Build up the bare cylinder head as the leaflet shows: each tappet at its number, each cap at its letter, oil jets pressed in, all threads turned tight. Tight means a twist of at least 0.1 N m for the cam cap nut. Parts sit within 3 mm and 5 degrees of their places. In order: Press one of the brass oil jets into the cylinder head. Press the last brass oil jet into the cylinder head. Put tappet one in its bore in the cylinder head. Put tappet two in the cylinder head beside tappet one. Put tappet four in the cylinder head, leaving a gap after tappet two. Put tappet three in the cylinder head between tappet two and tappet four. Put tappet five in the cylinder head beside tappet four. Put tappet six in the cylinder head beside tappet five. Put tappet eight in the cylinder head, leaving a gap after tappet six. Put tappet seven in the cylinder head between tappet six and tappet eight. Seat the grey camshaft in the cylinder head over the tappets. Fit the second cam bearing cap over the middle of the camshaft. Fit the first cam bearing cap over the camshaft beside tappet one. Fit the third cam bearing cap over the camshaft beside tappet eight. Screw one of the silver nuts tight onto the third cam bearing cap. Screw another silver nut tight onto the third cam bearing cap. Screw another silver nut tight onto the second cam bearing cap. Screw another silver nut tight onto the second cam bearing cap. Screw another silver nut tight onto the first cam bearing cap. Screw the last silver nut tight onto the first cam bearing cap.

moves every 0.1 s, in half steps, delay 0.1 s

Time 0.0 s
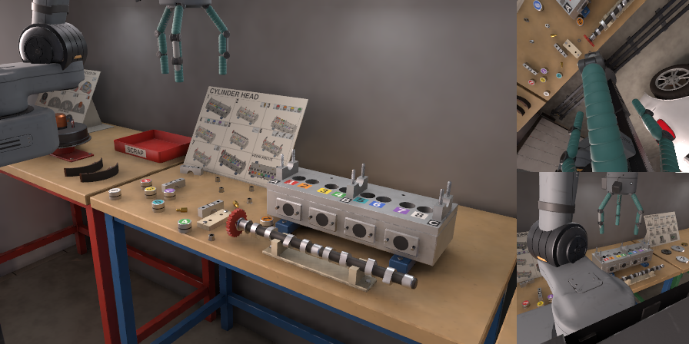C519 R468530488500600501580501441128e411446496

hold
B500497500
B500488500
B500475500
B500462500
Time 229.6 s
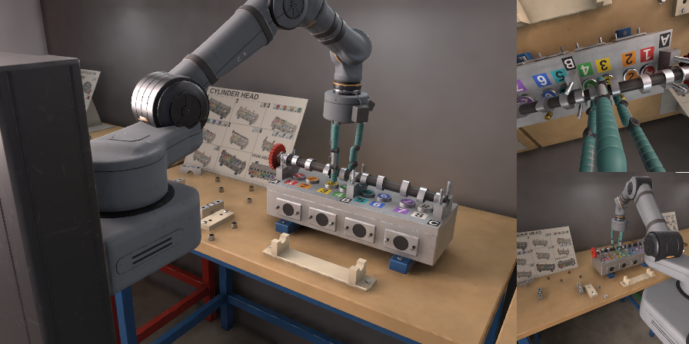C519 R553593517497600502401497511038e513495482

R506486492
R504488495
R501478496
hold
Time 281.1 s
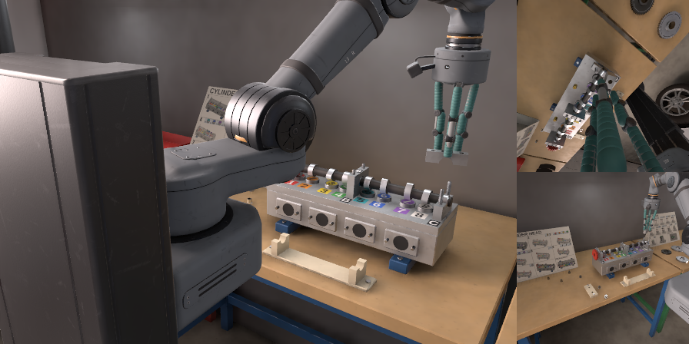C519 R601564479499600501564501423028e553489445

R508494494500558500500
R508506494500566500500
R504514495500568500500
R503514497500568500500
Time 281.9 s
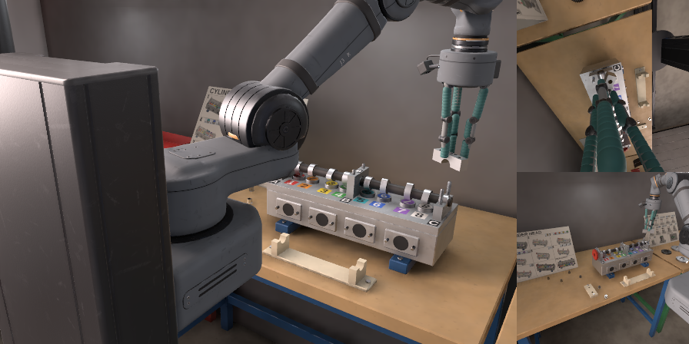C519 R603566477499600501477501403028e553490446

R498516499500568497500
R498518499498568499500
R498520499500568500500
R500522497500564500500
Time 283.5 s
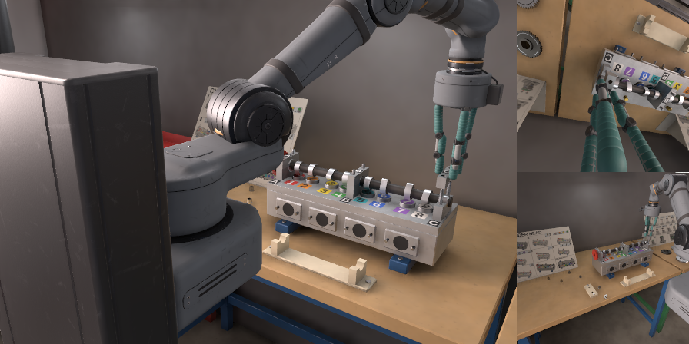C519 R603576477500600501409501459028e551492449

R503506497
R501508498
R499510502
R499510502
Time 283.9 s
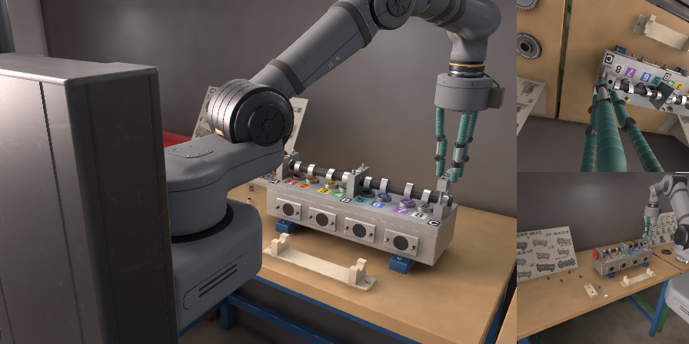C519 R603578476500600500408500460028e552493449

R500510500
R501510498
R501510498
R500508500
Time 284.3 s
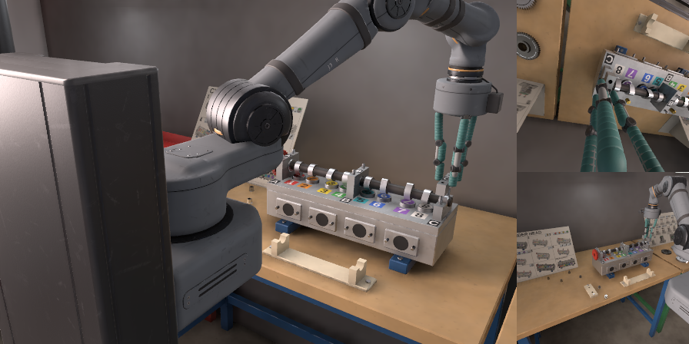C519 R603580476500600500408500460028e553494449

R499508502
R500510500
R500510500
R500510500
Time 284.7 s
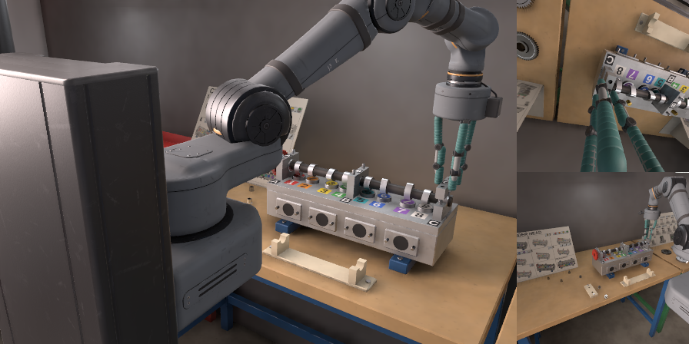C519 R603582476500600500408500460028e553495449

R500510500
R500510500
R500510500
R500510500
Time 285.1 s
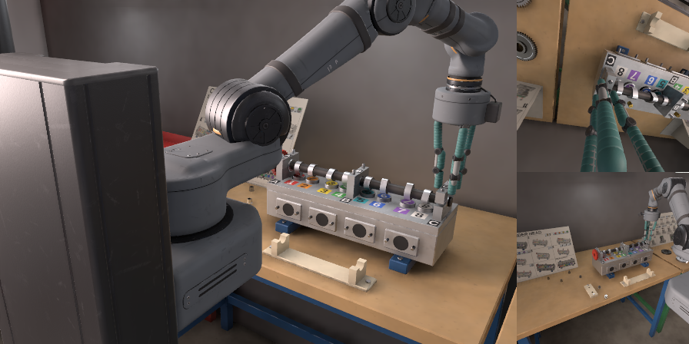C519 R603585476500600500408500460028e553496450

R500508500
R500504500
hold
hold
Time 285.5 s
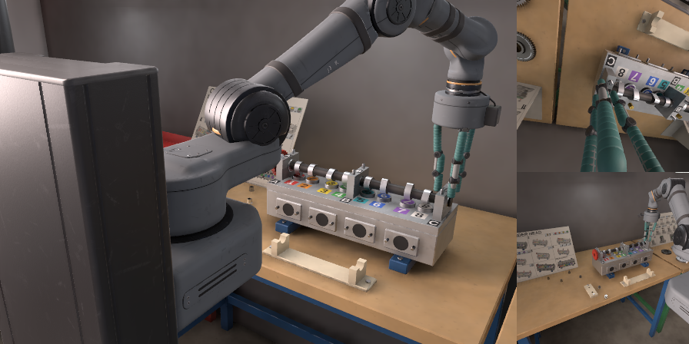C519 R603586476500600500408500460028e553496450

R500504500500500500510
R500502500500500500508
hold
hold
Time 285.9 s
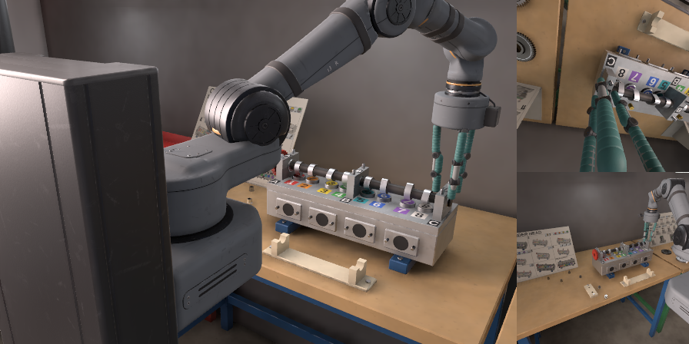C519 R603587476500600500408500460036e553496450

hold
hold
R500492500
R500476500
R482458506500492500500
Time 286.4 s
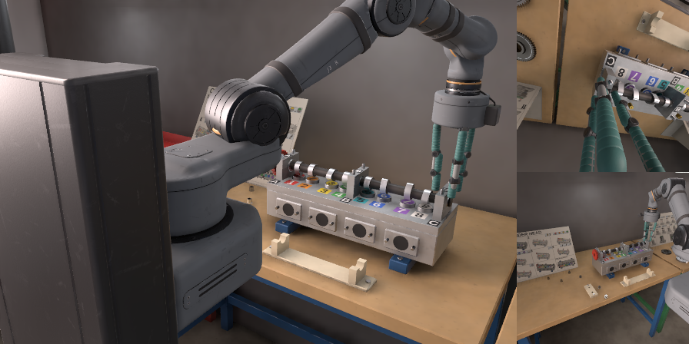C519 R603585476500600500408500460036e553496450

R448446518500478500500
R416446531500466500488
R397454538499458502500
R387470540499454502500
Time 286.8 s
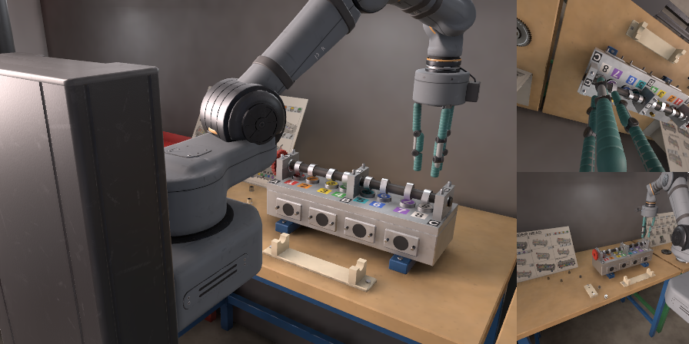C519 R591574481500600501417501444036e544487450

R383486542499452502500
R380502542499452502500
R383518542499452502500
R388532541499452502500
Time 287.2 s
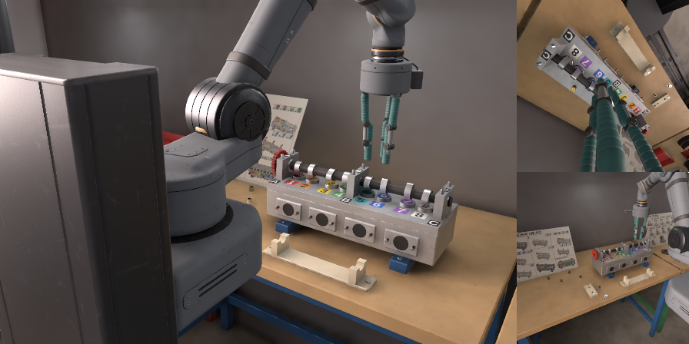C519 R565572489501600500442501418028e525477453

R392544540499452502500
R394550538500452503500
R394554538500452503500
R397558538499454502500
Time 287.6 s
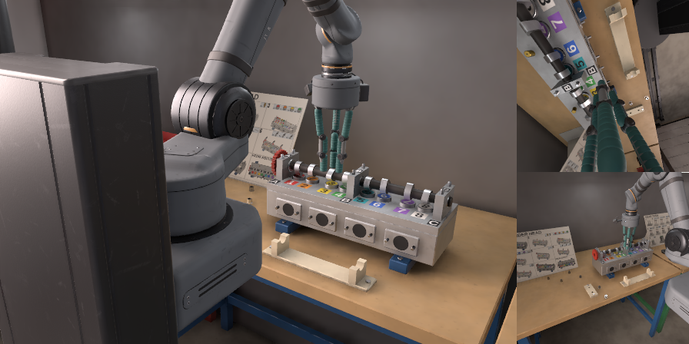C519 R542582498500600500476500403024e512475459

R399562538500454500500
R401564536502454501500
R399564535502454501500
R399564535502454501500
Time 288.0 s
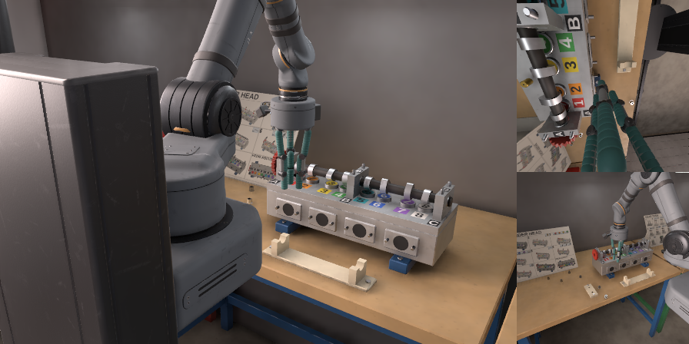C519 R519596505500600499511500401024e503478468

R399566538502454501500
R399566538502454501500
R402564535503454500500
R417558529503462500500
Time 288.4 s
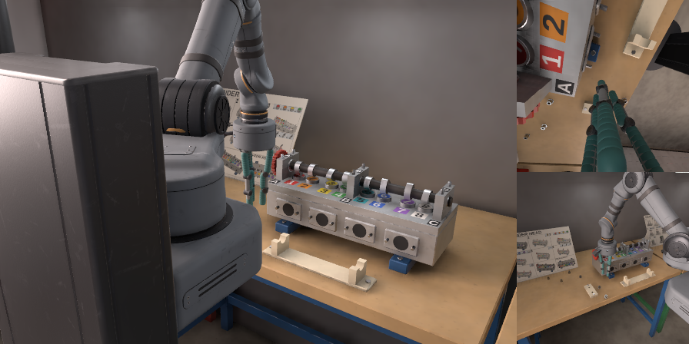C519 R498610513500600499544500410024e491486480

R443550520502474501500
R471534512502486501500
hold
R499500502
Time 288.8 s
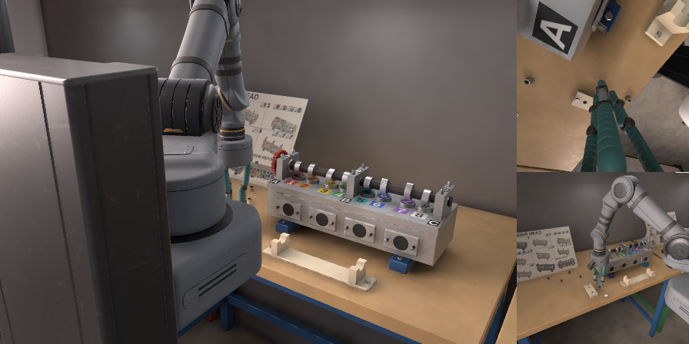C519 R487620516500600500559500419024e483494488

hold
hold
hold
hold
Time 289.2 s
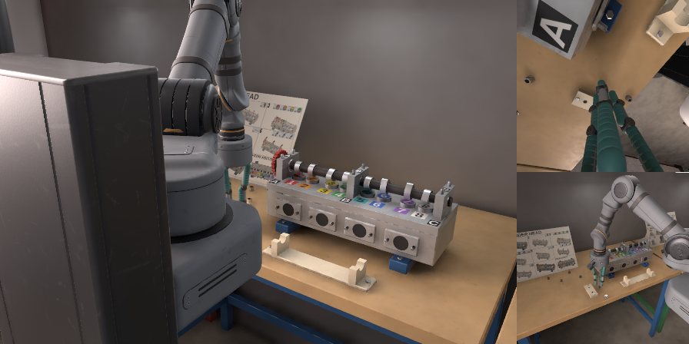C519 R487620516500600500559500419024e483494488

R502500501
hold
hold
hold
R501504498500512500500
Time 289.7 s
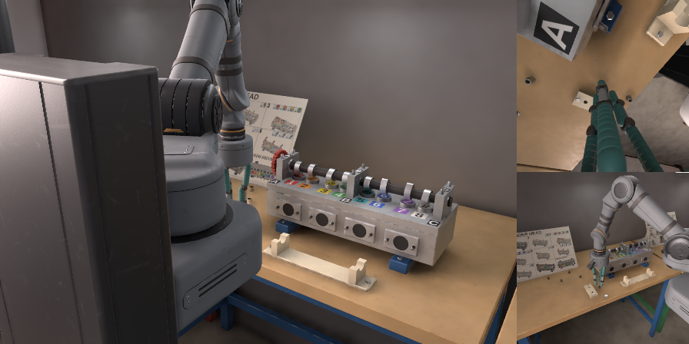C519 R487620517500600500559500419024e483494488

R501508498500528500500
R501512498500540500500
R502518501500546500500
R502524501500536500500
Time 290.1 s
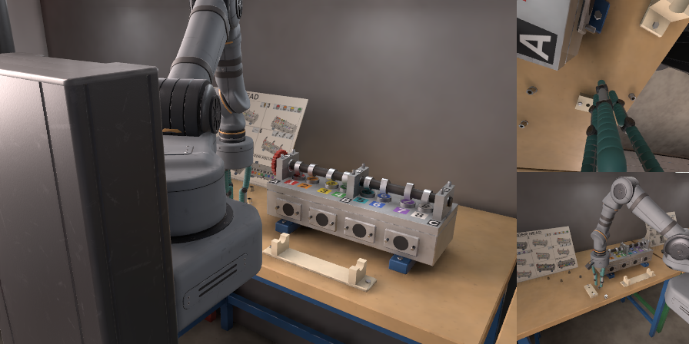C519 R487621516500600500543500410024e483495489

R500524500500520500483
R501516498500510500500
R500506500
R500502500500502500500
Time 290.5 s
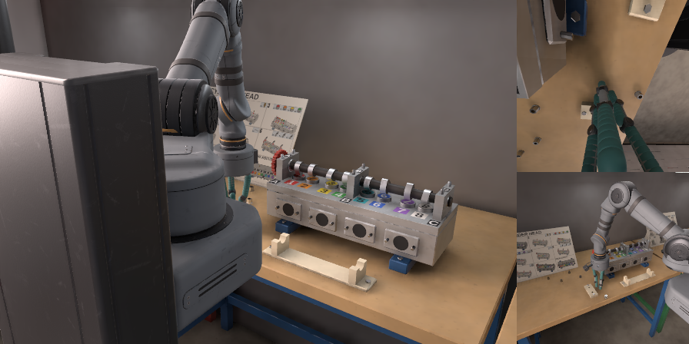C519 R488626516500600500525500403016e483499491

R500502500500502500500
hold
hold
R500492500
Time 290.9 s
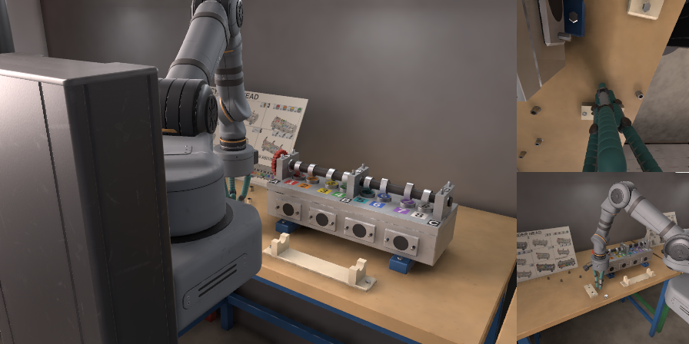C519 R487626516499600500524500403012e483499491

R504478498498496499500
R528450492498478499500
R554426483500458500500
R573412476499442502500
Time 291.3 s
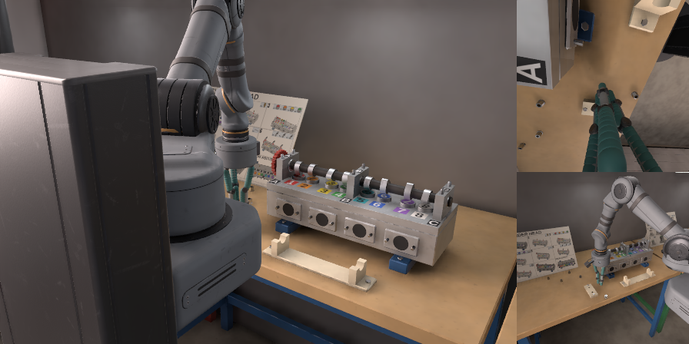C519 R491618516500600500535500406012e484495488

R583408474499432502500
R586408473497430500500
R589410473498430499500
R594418473498428499500
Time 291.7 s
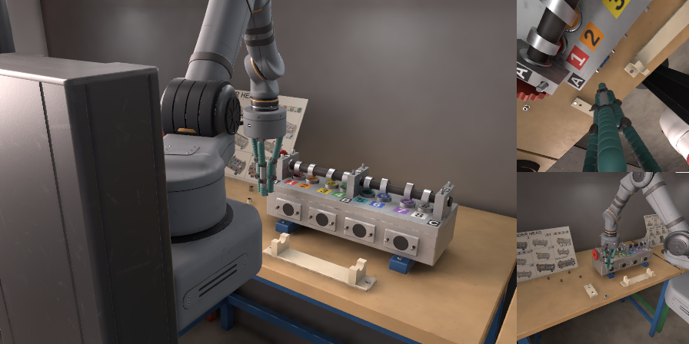C519 R509599510500600501575501434012e496481475

R600426469497426500500
R603440469497428500500
R608448469499428502500
R612458467500426500500
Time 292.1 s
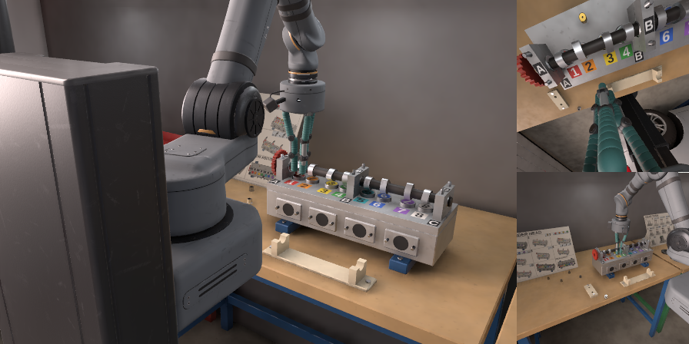C519 R530584504500600501598501483012e507475463

R615468464500426500500
R619478465498428499500
R622486465498428499500
R623492463500428500500
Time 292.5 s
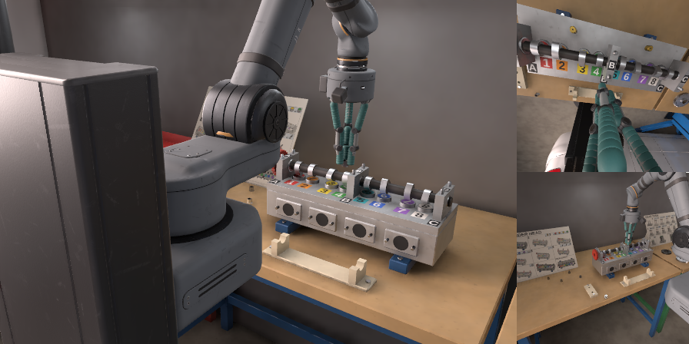C519 R555577497499600500593501537012e523476455

R626496463500428500500
R626500463501428498500
R626502463501430498500
R623502463501430498500
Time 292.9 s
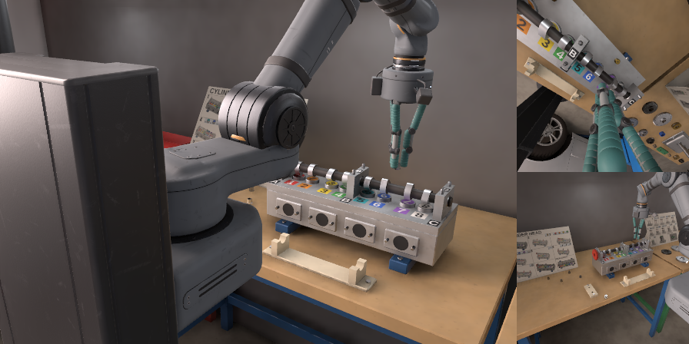C519 R582576489498600500561501579012e541483451

R618504467501434498500
R590514474501450498500
R556522484501468498500
R525516495500484497500
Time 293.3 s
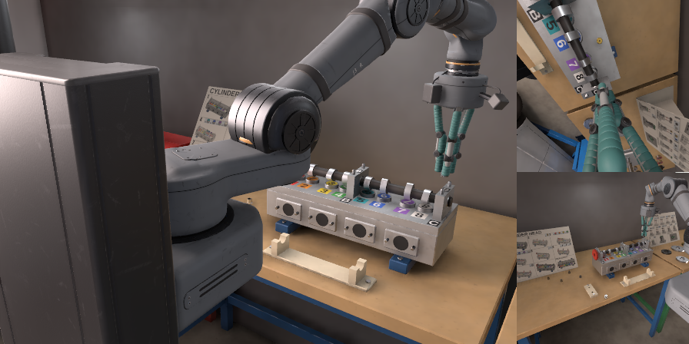C519 R604579483497600500523501597012e558497448

R507504501
hold
hold
hold
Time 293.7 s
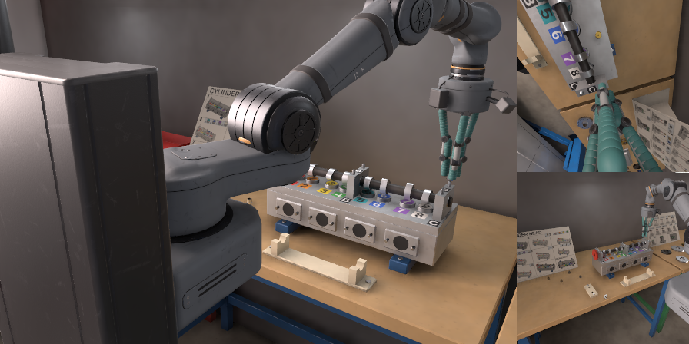C519 R606580483499600500519500598012e560499448

R500502503500498500500
R500504503
R499508502
R499510502
R500508500
